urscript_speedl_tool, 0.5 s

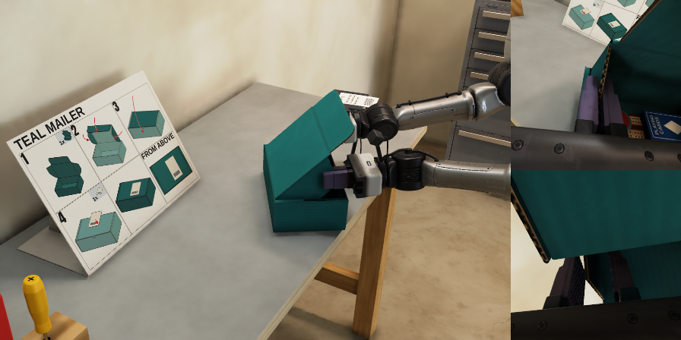R 143 651 1315, -99 9 -6, 6 -2 -100, 28. L 160 651 1079, -99 8 -9, -9 -2 100, 2. Base. Camera 778, 0 50 86, 100 -1 0

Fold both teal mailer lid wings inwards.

speedl(in_tool([0.000, -0.001, 0.002, 0.00, 0.00, 0.00]), a=5) # right
rq_move(178) # right
speedl(in_tool([0.001, 0.000, -0.001, 0.00, -0.01, 0.00]), a=5) # left
rq_move(255) # left
set_base([0.000, 0.000, 0.000])
